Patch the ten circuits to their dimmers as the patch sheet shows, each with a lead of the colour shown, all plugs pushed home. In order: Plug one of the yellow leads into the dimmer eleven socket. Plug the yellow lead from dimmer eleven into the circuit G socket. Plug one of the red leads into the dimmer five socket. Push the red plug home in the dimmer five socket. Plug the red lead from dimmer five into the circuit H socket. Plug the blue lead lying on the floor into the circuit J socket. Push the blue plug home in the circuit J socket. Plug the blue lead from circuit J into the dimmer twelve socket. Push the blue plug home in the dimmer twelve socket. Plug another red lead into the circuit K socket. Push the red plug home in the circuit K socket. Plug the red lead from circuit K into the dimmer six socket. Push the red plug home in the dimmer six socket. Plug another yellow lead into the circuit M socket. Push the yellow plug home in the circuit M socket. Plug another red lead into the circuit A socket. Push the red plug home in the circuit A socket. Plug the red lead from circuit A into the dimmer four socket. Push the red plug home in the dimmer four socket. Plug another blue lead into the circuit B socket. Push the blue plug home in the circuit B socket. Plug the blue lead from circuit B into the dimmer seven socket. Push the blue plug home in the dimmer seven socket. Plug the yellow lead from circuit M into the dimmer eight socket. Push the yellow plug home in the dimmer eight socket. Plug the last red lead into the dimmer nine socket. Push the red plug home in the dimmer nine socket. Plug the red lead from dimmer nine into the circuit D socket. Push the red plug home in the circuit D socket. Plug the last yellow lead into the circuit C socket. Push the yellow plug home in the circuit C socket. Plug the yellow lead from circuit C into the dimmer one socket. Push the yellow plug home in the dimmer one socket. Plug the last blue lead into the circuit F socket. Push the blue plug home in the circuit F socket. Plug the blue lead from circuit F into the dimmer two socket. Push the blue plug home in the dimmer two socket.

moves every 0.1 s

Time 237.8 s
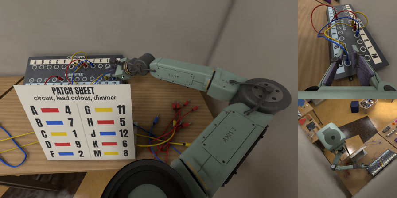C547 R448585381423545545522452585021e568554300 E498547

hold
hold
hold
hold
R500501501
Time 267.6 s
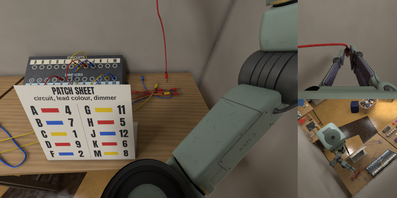C547 R512444380472491596502400492015e560530295 E498547

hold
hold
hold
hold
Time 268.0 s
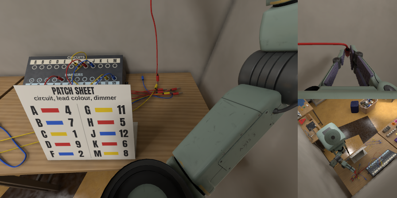C547 R512444380472491596502400492015e560530295 E498547

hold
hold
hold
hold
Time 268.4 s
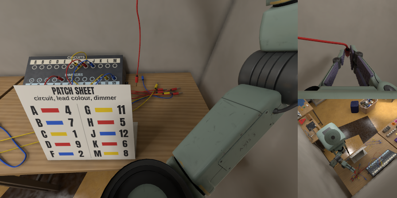C547 R512444380472491596502400492015e560530295 E498547

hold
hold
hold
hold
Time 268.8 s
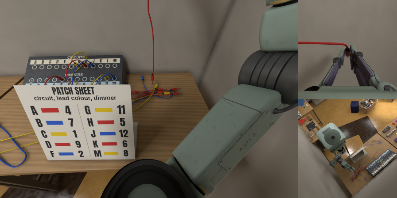C547 R512444380472491596502400492015e560530295 E498547

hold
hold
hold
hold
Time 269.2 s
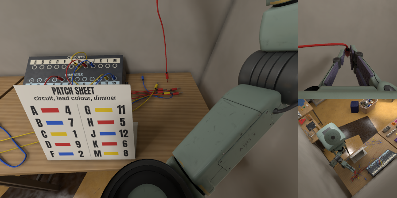C547 R512444380472491596502400492015e560530295 E498547

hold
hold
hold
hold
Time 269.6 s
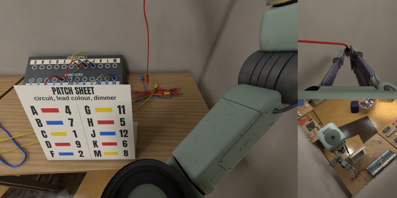C547 R512444380472491596502400492015e560530295 E498547

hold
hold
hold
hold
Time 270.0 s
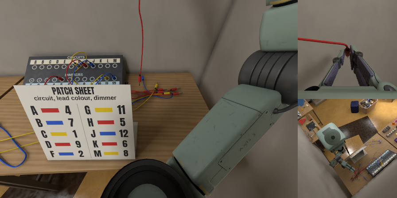C547 R512444380472491596502400492015e560530295 E498547

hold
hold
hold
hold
